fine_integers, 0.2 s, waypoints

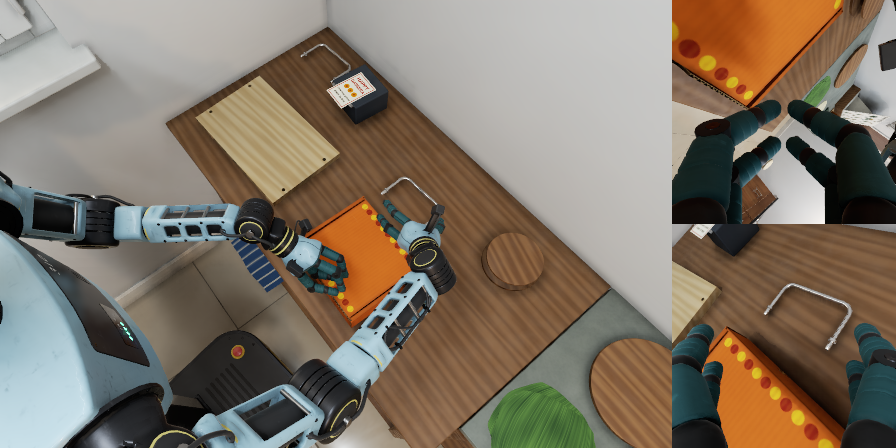R 645 -139 925, 51 57 -64, 50 -80 -32, 112, tips 19 -66 131, 19 66 131, -19 66 131, -19 -66 131. L 423 -125 947, 22 -75 -62, 61 -38 69, 4, tips 19 10 131, 19 -10 131, -19 -10 131, -19 10 131. Base. Camera 244 -344 1854, 27 31 -91, 70 -72 -4
64461,-13914,92458,-24110,-5081,-9218,11170,1891,-6602,13104,1857,6623,13102,-1857,6621,13101,-1857,-6575,13097,42298,-12527,94730,20681,8560,-1130,445,1869,1049,13132,1857,-1016,13120,-1857,-1021,13102,-1857,982,13113,0,0,0

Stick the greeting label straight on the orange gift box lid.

64742,-13646,92262,-24142,-5091,-9178,11170,1888,-6601,13107,1857,6617,13107,-1857,6631,13094,-1857,-6584,13090,42620,-12230,94602,20665,8572,-1171,448,1864,1030,13125,1857,-992,13116,-1857,-1004,13127,-1857,1013,13125,2528,2487,-940
